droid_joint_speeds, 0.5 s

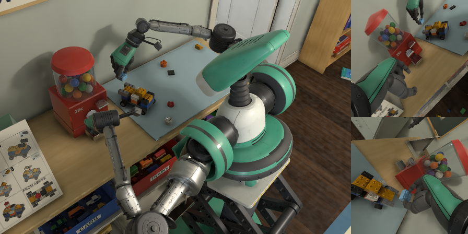R joints 114 18 -88 66 118 -66 -57, 619 43 150, 21 2 -98, -13 99 0, 14, tips 15 27 124, 15 68 125, 7 44 68, -9 40 60, -21 40 54. L joints 119 107 -77 133 102 -75 6, 393 334 177, 0 -1 -100, -93 38 0, 29, tips 15 -17 124, 15 -77 125, 6 -44 74, -10 -41 66, -22 -39 60. Torso joints 145. Base. Camera -280 829 1140, 42 -55 -72, -75 -66 6

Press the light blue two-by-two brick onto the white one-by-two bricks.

[-0.07, 0.28, -0.01, 0.49, -0.03, 0.08, 0.00, 1.00, 0.000, 0.000, 0.000, 0.000, 0.000, 0.000, 0.000, 0.000, -0.007, -0.002, 0.003, -0.004, -0.001, 0.002, -0.005, 0.00, 0.01, -0.01, 0.00, 0.00, 0.01, 0.00, 0.70, 0.000, 0.000, 0.000, 0.000, 0.000, 0.000, 0.000, 0.000, 0.000, 0.000, 0.000, 0.000, 0.000, 0.000, 0.000, 0.002, 0.000, 0.000, 0.000]
